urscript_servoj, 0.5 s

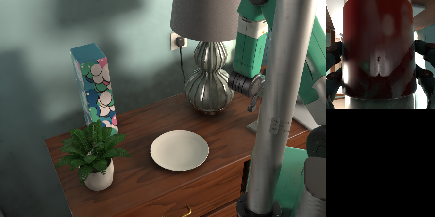R joints -42 43 134 69 -57 -93, 511 145 176, 77 -36 -53, 42 91 0, 84, tips 19 -52 148, 18 47 147, -18 46 148, -18 -51 147. Torso joints 888. Camera -549 175 854, 76 27 -60, 30 -95 -4
servoj([-0.7389, 0.7516, 2.3321, 1.2068, -0.9951, -1.6304])
rq_move(86)
set_thumb([0.019, -0.052, 0.148])
set_index([0.018, 0.047, 0.147])
set_middle([-0.018, 0.046, 0.148])
set_ring([-0.018, -0.051, 0.147])
set_torso([0.888])

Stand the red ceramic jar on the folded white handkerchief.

servoj([-0.7458, 0.7839, 2.3265, 1.1969, -1.0061, -1.6018])
rq_move(116)
set_thumb([0.018, -0.031, 0.147])
set_index([0.018, 0.013, 0.142])
set_middle([-0.018, 0.013, 0.142])
set_ring([-0.018, -0.013, 0.142])
